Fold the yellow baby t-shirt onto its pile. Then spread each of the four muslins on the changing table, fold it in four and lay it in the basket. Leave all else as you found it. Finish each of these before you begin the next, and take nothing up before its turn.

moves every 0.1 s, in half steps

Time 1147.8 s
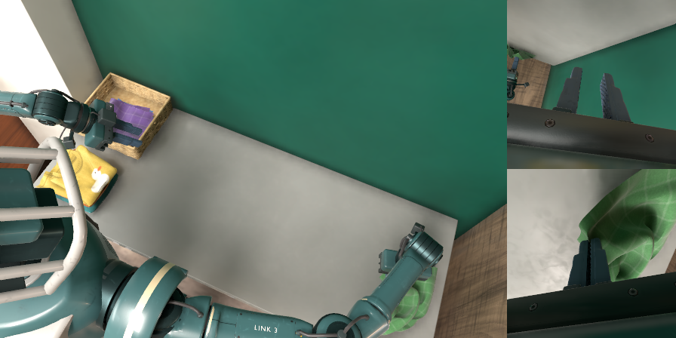C561 R604763322500600500599500483002e549698273 L442726396574567510486501599025e327691395

R477422520500486500500
R471424524501482498500
R467426529501480498500
R462428533502480496500
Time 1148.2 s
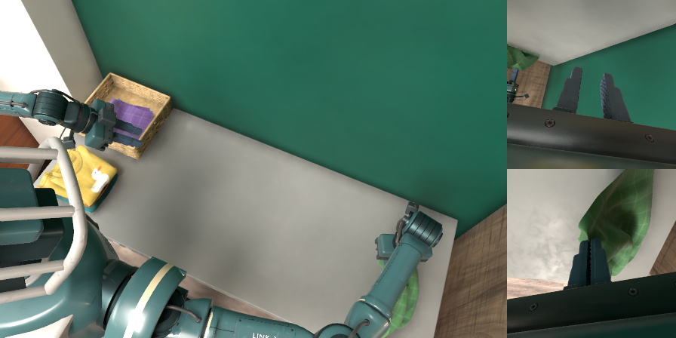C561 R598747327502600501600498496002e548694269 L442726396574567510486501599025e327691395

R459432536504478497500
R455434539504476497500
R455436539502476496500e500486509
R455440539502476496500e501486512
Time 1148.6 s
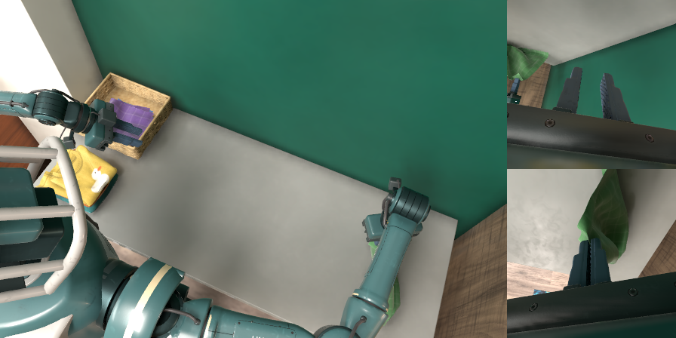C561 R588732335505600504599494514002e548692269 L442726396574567510486501599025e327691395

R455442541504476497500e500486515
R453444540504476497500
R454444538503474499500
R451446539503474499500
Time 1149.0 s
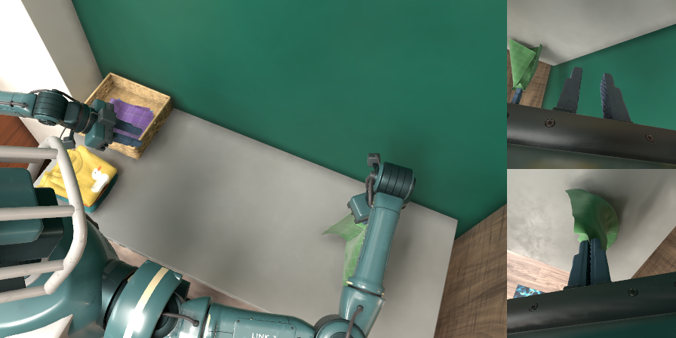C561 R578720343506600507594492532002e549689272 L442726396574567510486501599025e327691395

R450446541503474499500
R450448541503472499500
R447448543504470497500
R444450544505470498500
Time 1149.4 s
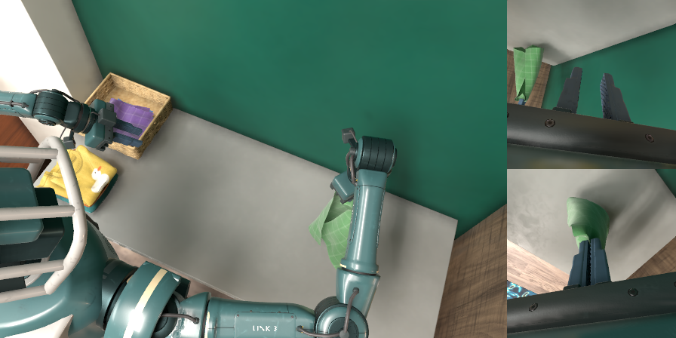C561 R566708352506599511585489551002e549686279 L442726396574567510486501599025e327691395

R445450543504472500500
R445452543503472499500
R444454544504470497500
R444458544505470498500
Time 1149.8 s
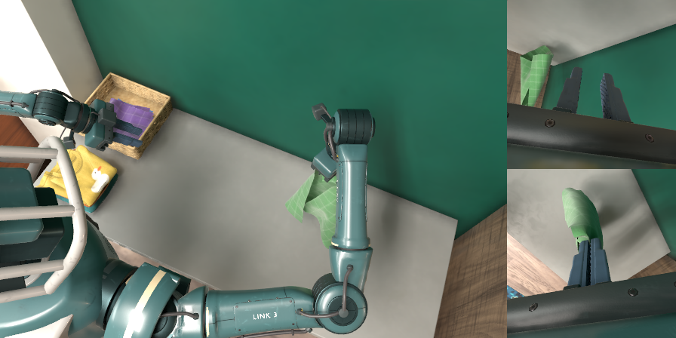C561 R554698362505599515572486568002e549683288 L442726396574567510486501599025e327691395

R443460542505470498500e493470530
R443464542504470497500e490464531
R442466539504470497500e489466528
R444472540504470495500e488468530
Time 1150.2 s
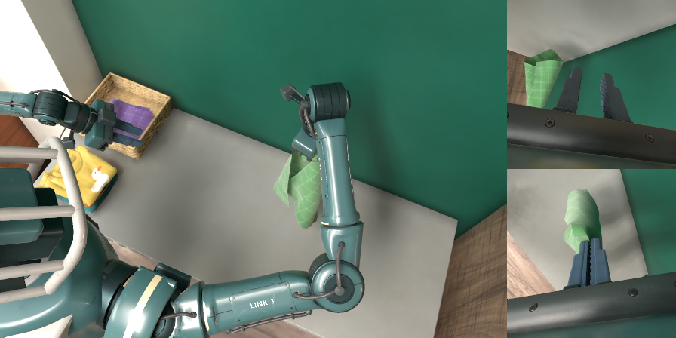C561 R542690371503598519554482582002e547676295 L442726396574567510486501599025e327691395

R445474538504472495500e487472532
R444478535504472497500
R444480535504472497500
R444482535504472495500
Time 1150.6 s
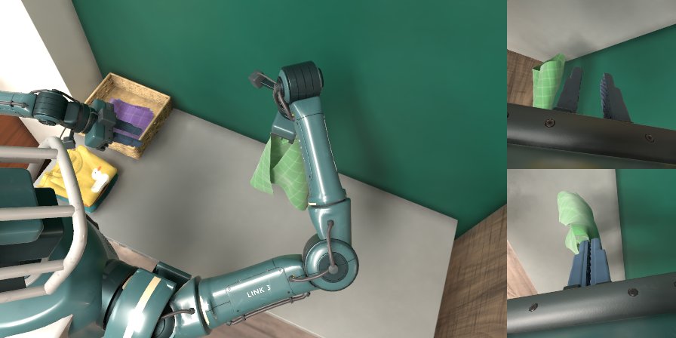C561 R529685379502597522535478591002e544671303 L442726396574567510486501599025e327691395

R445482534504474495500
R445484532504474495500
R445484532504472495500
R445486534503472495500
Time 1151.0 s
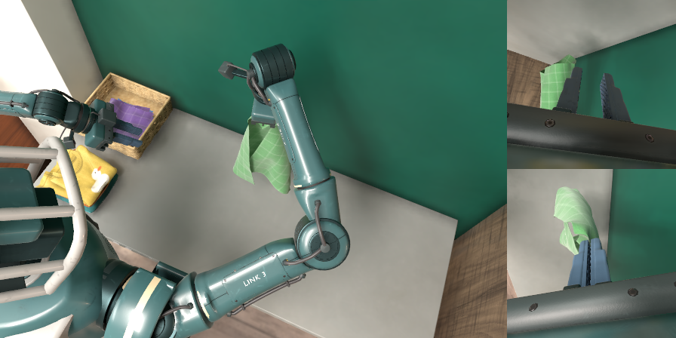C561 R517682386501597526515475596002e540668311 L442726396574567510486501599025e327691395

R445490532503474495500
R444492531503474495500
R447494528503476495500
R467498518504484497500
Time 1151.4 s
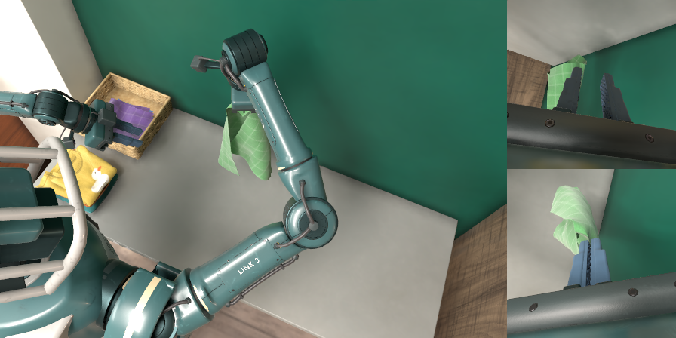C561 R506680392500596527496473596002e535666319 L442726396574567510486501599025e327691395

hold
hold
hold
hold
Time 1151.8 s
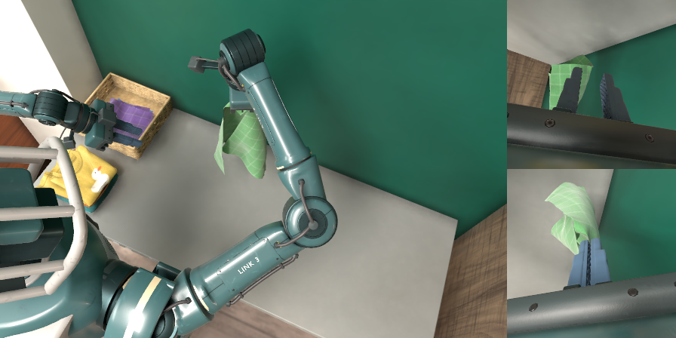C561 R505680392500596528495472596002e535666319 L442726396574567510486501599025e327691395

E510500
E535500
E568500
E599500
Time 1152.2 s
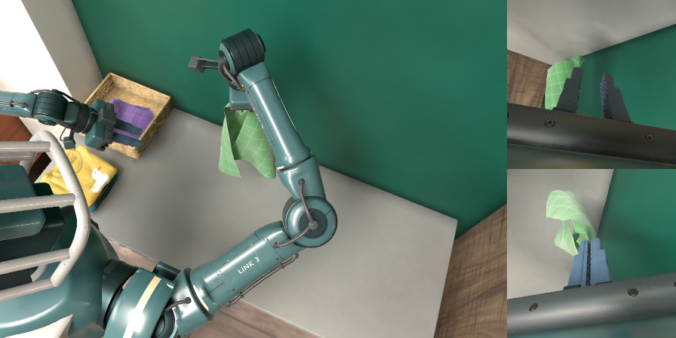C561 R505680392500596528495472596002e535666319 L442726396574567510486501599025e327691395

E617500
E618500
E600500
E567500
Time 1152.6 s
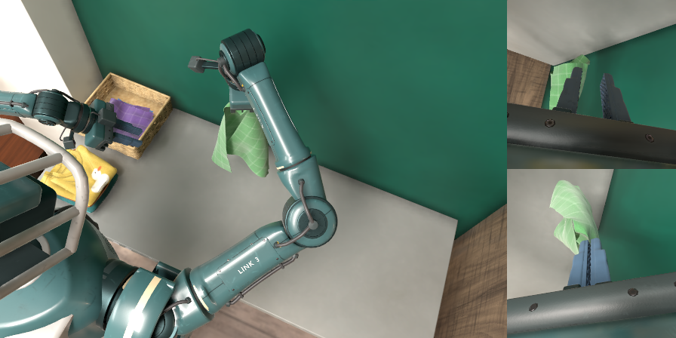C561 R505680392500596528495472596002e535666319 L442726396574567510486501599025e327691395

hold
hold
hold
hold
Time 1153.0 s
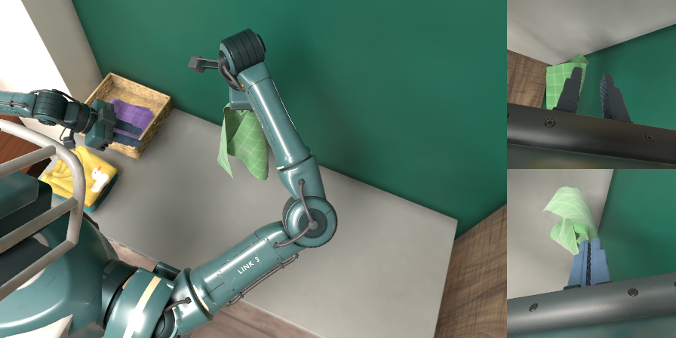C561 R505680392500596528495472596002e535666319 L442726396574567510486501599025e327691395

hold
hold
hold
hold
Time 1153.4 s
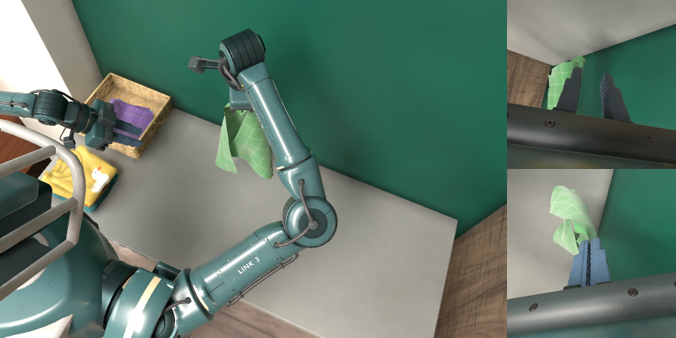C561 R505680392500596528495472596002e535666319 L442726396574567510486501599025e327691395

hold
hold
R500500500500516504500e498492496 L506500500501500497500
R500500500499532509500 L511498500501498493500
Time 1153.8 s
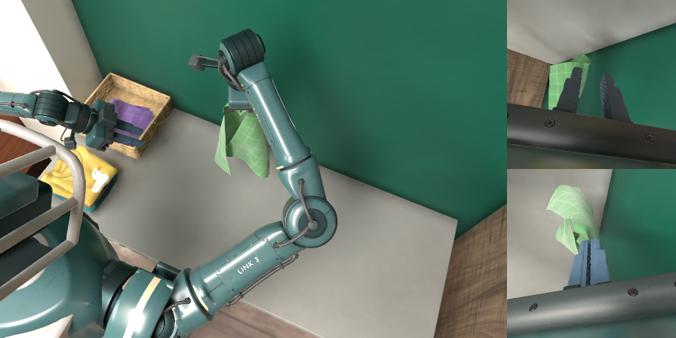C561 R505680392500596528503472596002e535665319 L443726396575565510486500599025e327691395

R500498500500536511500 L513498499501498493500
R500498500500536511500 L514498498501498493500
R500500500500536511500 L514498498501498493500
R500500500499534509500 L513498499501498493500
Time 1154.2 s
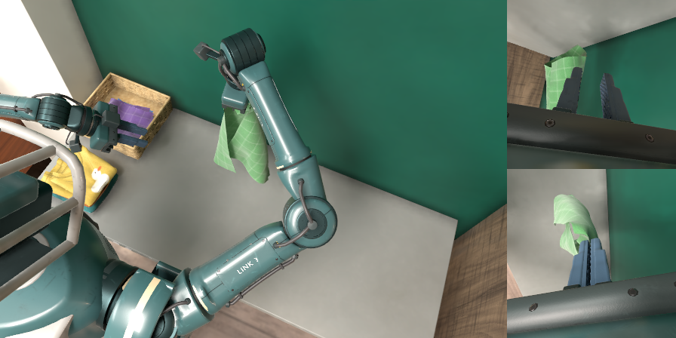C561 R505680392500596528531474591002e535664319 L446726396578561512484500599025e328693396

R500500500499534509500 L513498499
R500500500500534511500 L513500499502500495500
R500500500500534511500 L513500499501498493500
R500500500501534508500 L513498499501498493500
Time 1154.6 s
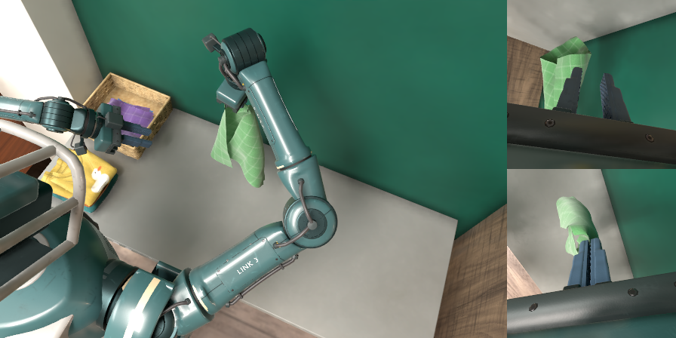C561 R505680392499596528555477580002e535664319 L449725396581558514483500599025e330694396

R500500500501532508500 L511498500501498493500
R500500500499532509500 L511498500
R500500500499530509500 L513498499500500496500
R500500500501530508500 L511498500501500493500
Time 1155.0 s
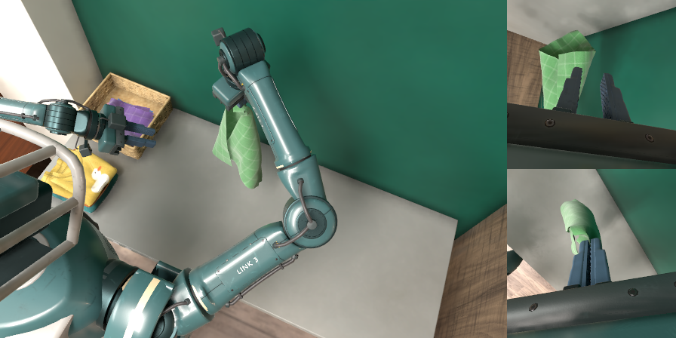C561 R505680392500596528574481565002e535664318 L451725396583554514483500599025e332696397

R500500500501530508500 L511500500501498493500
R500500500499530509500 L511500500500498496500
R500500500499528509500 L511498500500498496500
R500500500501528508500 L511498500502498495500
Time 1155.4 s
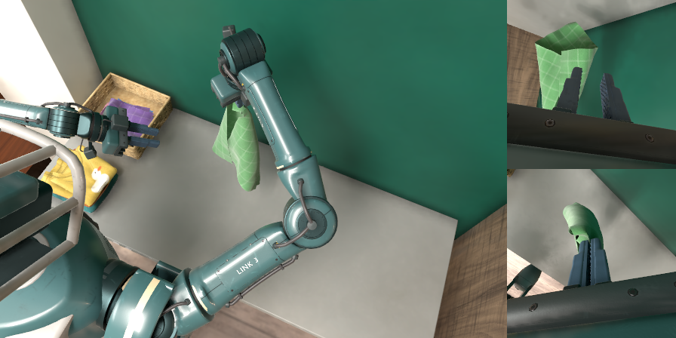C561 R505680392500596528588487547002e535664318 L454725396585551516481500598025e333698398

R500498500500526506500e500492494 L511498500502500495500
R500498500500526506500 L509498501500500496500
R500500500499526509500 L509500501500498496500
R500502500499526509500 L510500498500498496500
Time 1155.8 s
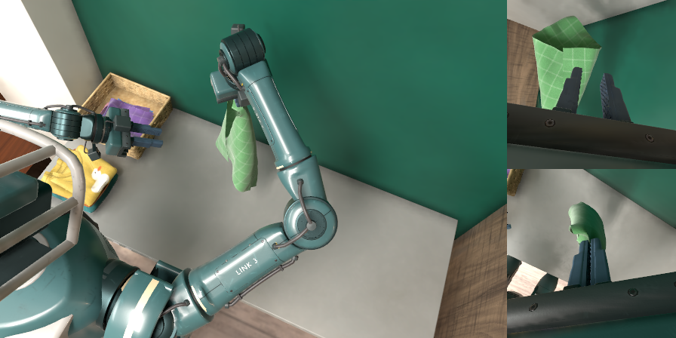C561 R505680392499596528596492528002e535663317 L456725396586548517481500598025e334700398

R500500500500526506500 L510498498502500495500
R500500500500524506500 L509498501502500495500
R500500500500524506500 L509500501500498496500
R500500500500524506500 L509500501500498496500
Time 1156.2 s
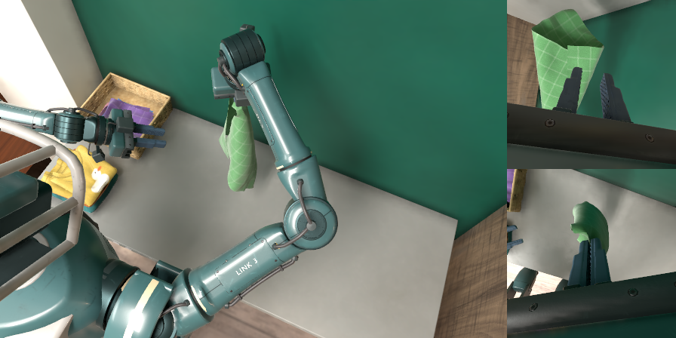C561 R505680392500596528599497510002e535662317 L458724396588545518480500598025e336703399

R500500500500522506500 L508498499500500496500
R500500500500522506500 L508498499500500496500
R500500500500522506500 L508498499500500496500
R500500500500522506500 L506500500500498496500
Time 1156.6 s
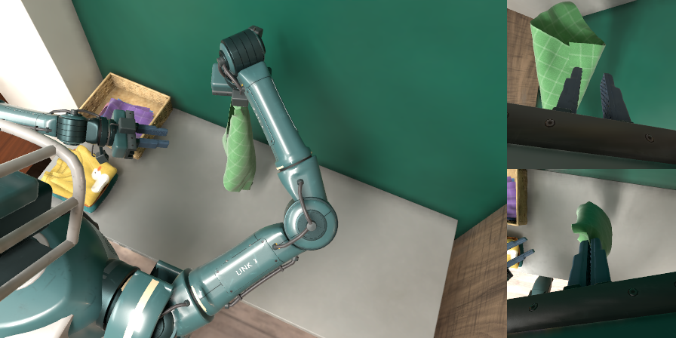C561 R505680392500596528600502493002e535662317 L460724396589541518480500598025e337705399

R500500500500520506500 L506500500
R500500500500520504500 L508498499501500497500
R500500500500518504500 L509498501502500495500
R500500500500516504500
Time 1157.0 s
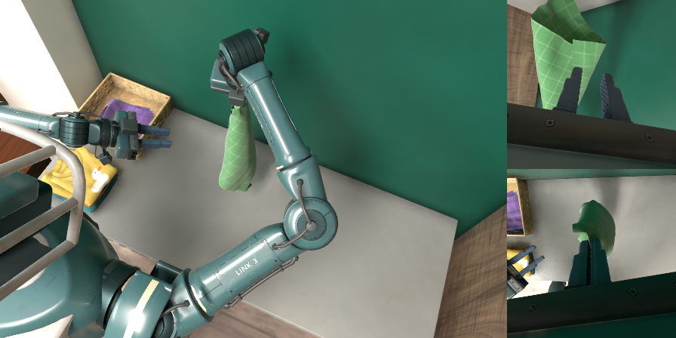C561 R505680392500596528598506479002e535662317 L461724396590539519479500598025e338707399

R500498500500510504500 L502500499
L502500499
R500500500
hold
hold
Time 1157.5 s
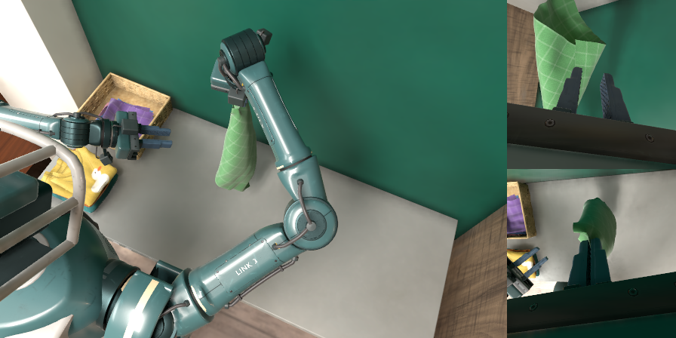C561 R505680392500596528597507476002e535662317 L461724395590539519479500598025e339707399

hold
R500500500501508502500 L503500501499500498500
R500500500500516504500 L504498500
R500500500500518504500 L506498500501498497500
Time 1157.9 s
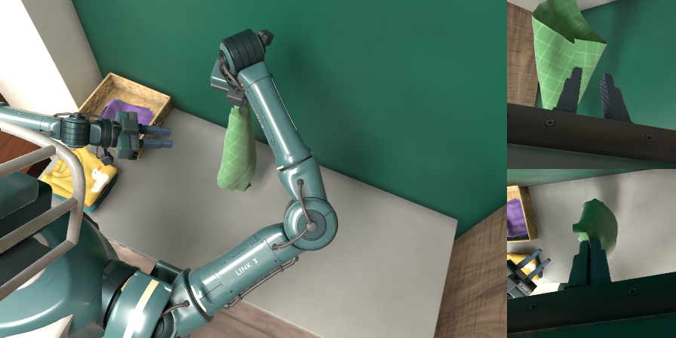C561 R505680392500596528595509471002e535662317 L462724395590538519479500598025e339708399

R500500500500516504500 L506500500501498497500
R500500500500514504500 L506500500500500496500
R500500500500514504500 L504498500
R500500500502514504500 L504498500501500497500
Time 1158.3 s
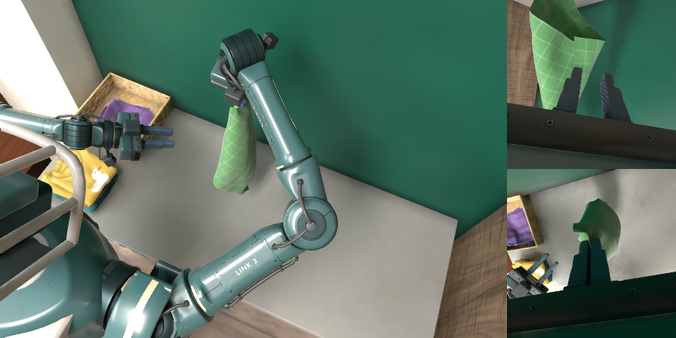C561 R505680392500596528591512460002e535662317 L463724395591536520479500598025e340710399

R500498500502514504500 L504498500
R500498500499514503500 L504500500501500497500
R500500500499512503500 L504500500e504500500
R500502500499510503500 L504500500499498498500e505500502
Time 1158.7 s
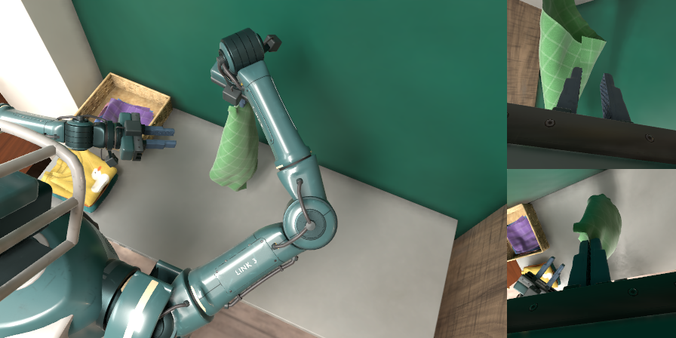C561 R505680392500596528586514451002e535661317 L464724396592534520479500598025e341710399

R502502499500510504500 L504500500
R500500500502510504500 L504500498501500497500
R500498500501510502500e500492494 L503498501
R500500500499508503500 L502500499
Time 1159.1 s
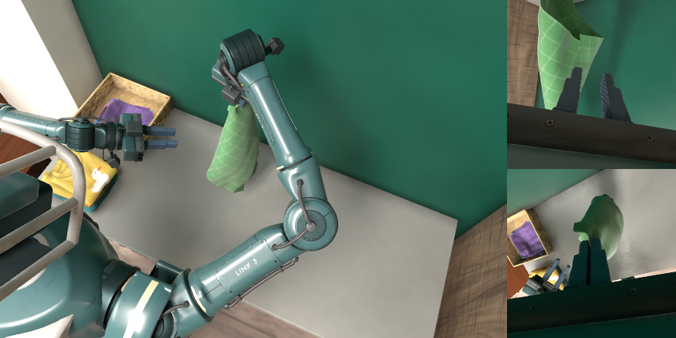C561 R506680392500596528582516445002e535661316 L465723395592533521478500598025e341711399

R498500501499508503500 L504500498499500498500
R500500500501508502500
R500498500501506502500 L503500501
R500498500501506502500
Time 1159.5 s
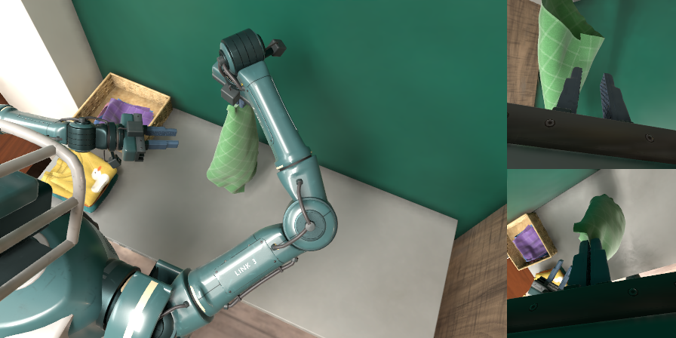C561 R505680392500596528579517441002e535660316 L466723395592532521478500598025e342712399

R500500500501506502500 L502498499
L502498499501500497500
R500500500500504500500 L502500499
hold
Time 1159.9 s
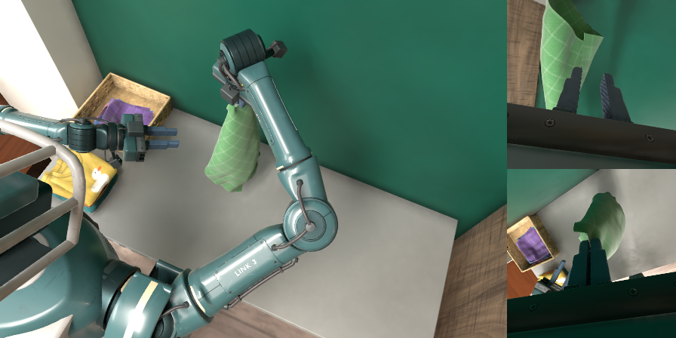C561 R505680392500596528576518438002e535660316 L466723395593531521478500598025e342713399

R500500500500502500500
L502500499
hold
hold
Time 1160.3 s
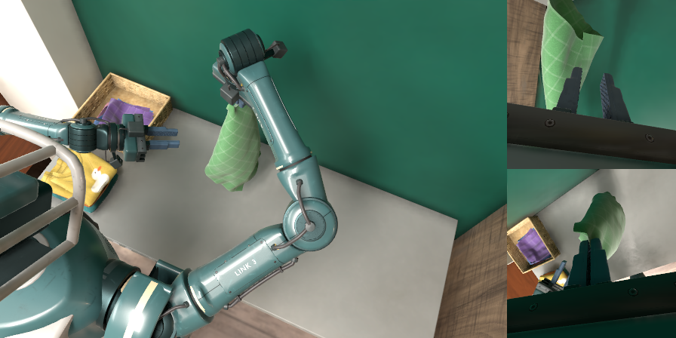C561 R505680392500596528576518437002e535660316 L466723395593531521478500598025e342713399

hold
hold
hold
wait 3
R500504500488502497500
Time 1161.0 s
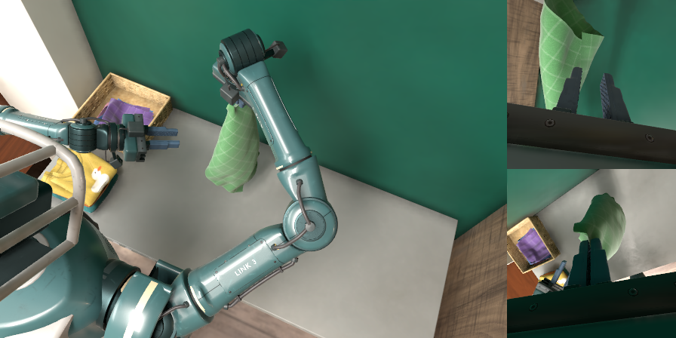C561 R505680392500596528576518437002e535660316 L466723395593531521478500598025e342713399

R503506501476502490500
R503508501472502486500e465474534
R503506501473502487500e462468529
R504506498476502489500e463468524
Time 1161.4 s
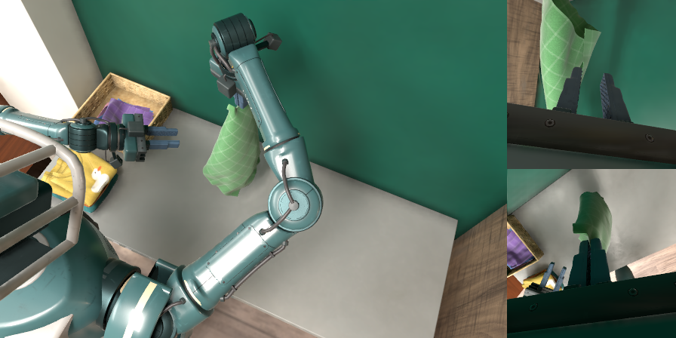C561 R506682392508599510575500434002e528655323 L466723395593531521478500598025e342713399

R504506500477502488500e462472523
R504506500480502489500e464476522
R503504501481502491500e465478519
R503504501484502492500
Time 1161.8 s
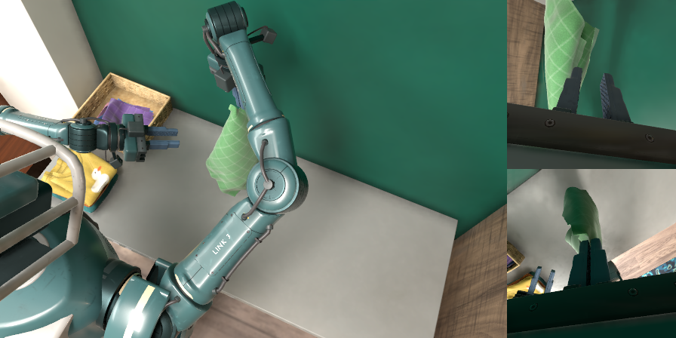C561 R507683393516598494574484435002e520650327 L466723395593531521478500598025e342713399

R502504499486500493500e473490518
R502504499487500495500
R500500500490500498500e479490511
R503502501494502496500
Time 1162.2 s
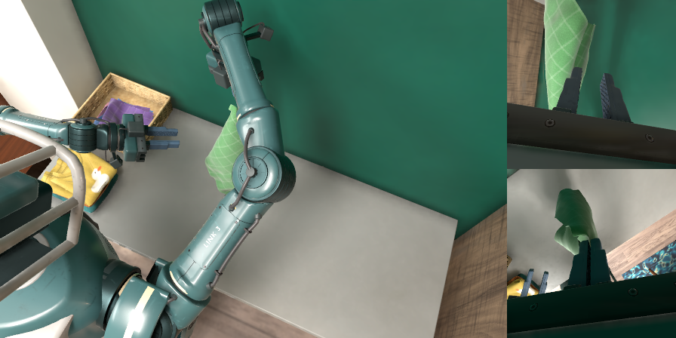C561 R507684393520597484573475436002e515648331 L466723395593531521478500598025e342713399

R502500499497500497500e488490503
R500502500
hold
hold
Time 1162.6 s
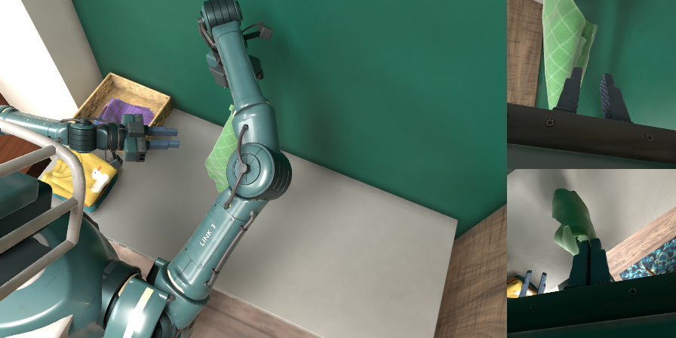C561 R507684393521596483573473437002e513647331 L466723395593531521478500598025e342713399

hold
hold
hold
hold
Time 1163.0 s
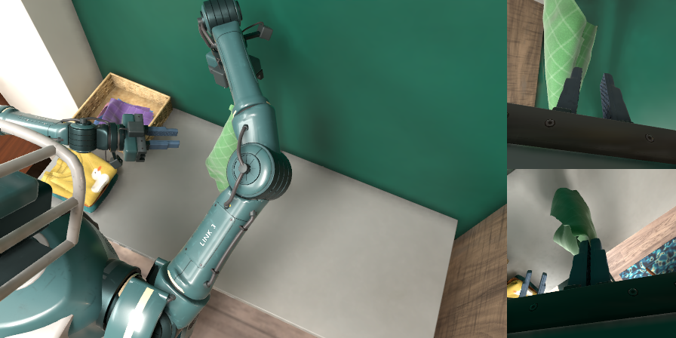C561 R507684393521596483573473437002e513647331 L466723395593531521478500598025e342713399

hold
hold
L531526517500508500500
L562550533500516500500
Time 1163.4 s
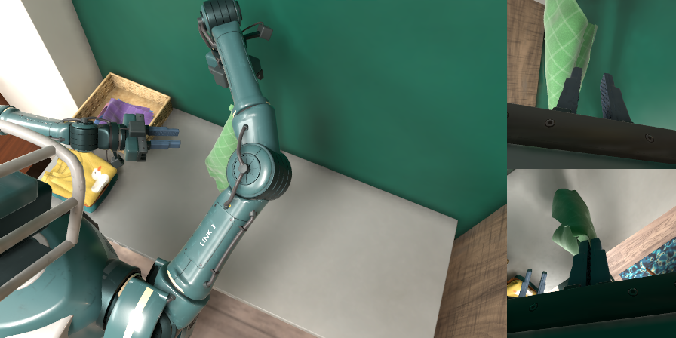C561 R507684393521596483573473437002e513647331 L469725397593531519480500598025e344713399

L570552533500516500500
L563542526500512500500
L555534518500508500500
L551526513
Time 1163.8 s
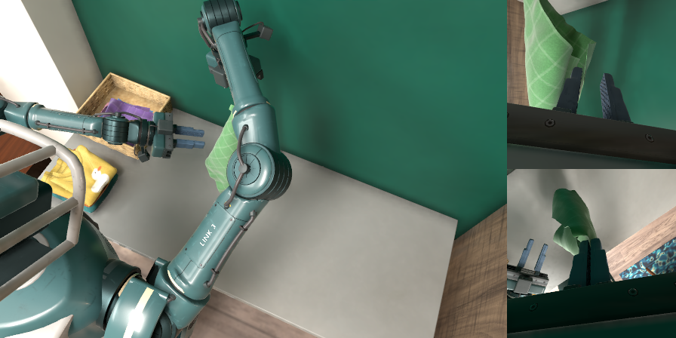C561 R507684393521596483573473437002e513647331 L482735403595531510490501599025e356713402

L550520511
L549520508
L546516507
L541514504
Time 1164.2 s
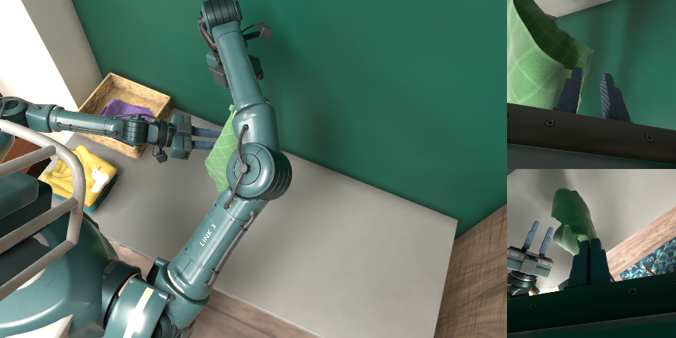C561 R507684393521596483573473437002e513647331 L493740404595531509490501600025e367715402

L540512503
L537510500
L533506497
L528504495
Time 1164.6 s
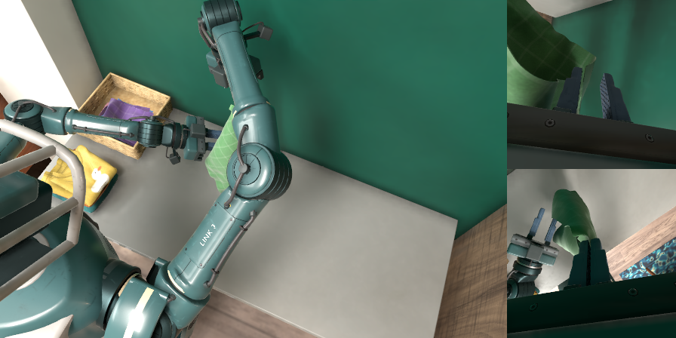C561 R507684393521596483573473437002e513647331 L501742404595531509490501600025e375716401

L516502497
hold
hold
hold
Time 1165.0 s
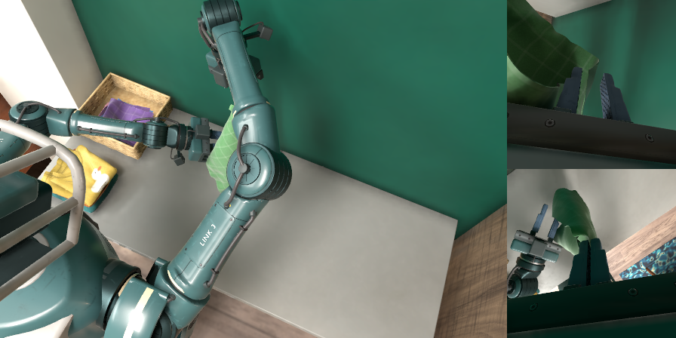C561 R507684393521596483573473437002e513647331 L503742404595531510490500599025e377717401

L500500500500500500489
hold
hold
hold
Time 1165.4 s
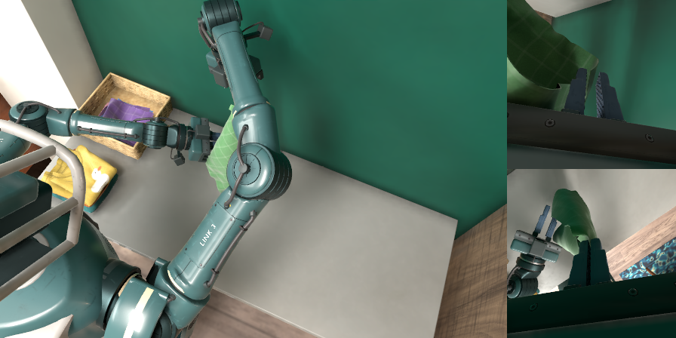C561 R507684393521596483573473437002e513647331 L503742404595531510490500599014e377717401

L500500500500500500494
hold
L500500500500500500494
hold
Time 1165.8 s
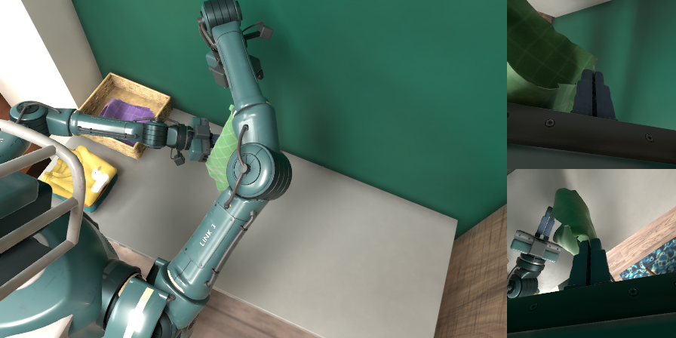C561 R507684393521596483573473437002e513647331 L503742404595531510490500599002e377717401

hold
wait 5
R502500499500488504500e501492493 L492494501500500506500
R502502499500476506500 L482490503499500513500
R502502499501472508500e508492484 L478488505500500515500
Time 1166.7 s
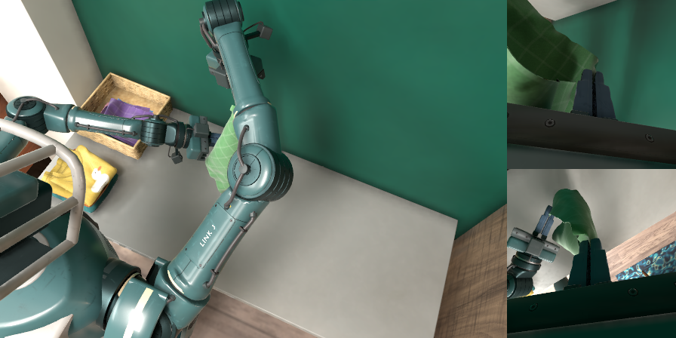C561 R507684393520597485578475443002e514646330 L502741405593535510490500599002e377712402

R502504499501470508500 L478490505500500515500e491436515
R502504499502470506500 L479488507500500515500e492434512
R502504499502472506500 L478486505500500515500e495436509
R502502499500472506500 L476486506498498516500e498436505
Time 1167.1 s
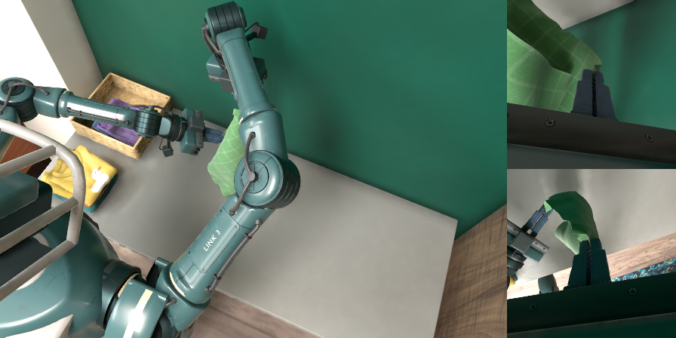C561 R508685392518598490590480462002e517646327 L497738406589545510490499599002e375699405

R500504500500470506500 L476484506498498516500
R500506500502470506500 L476484506500500515500
R502506499502470506500 L476484506500500515500
R502504499502470506500 L476482504500500515500
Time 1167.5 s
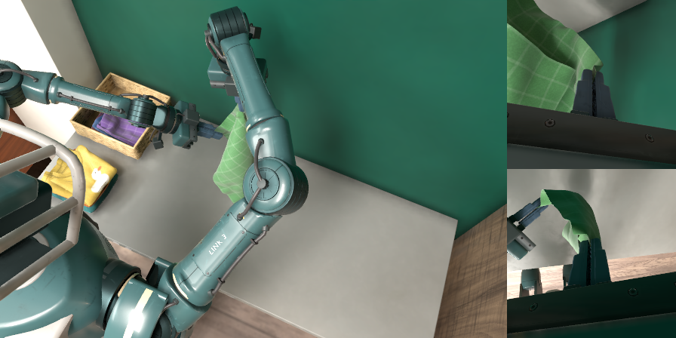C561 R508686392515599496597484483002e520647325 L492735407583555510489499599002e374686405

R502504499502470504500 L476482504500500515500
R502504499502468504500 L476482506500500515500
R502506499502468504500 L474480506500500515500
R499506498502470504500 L472478505500500515500
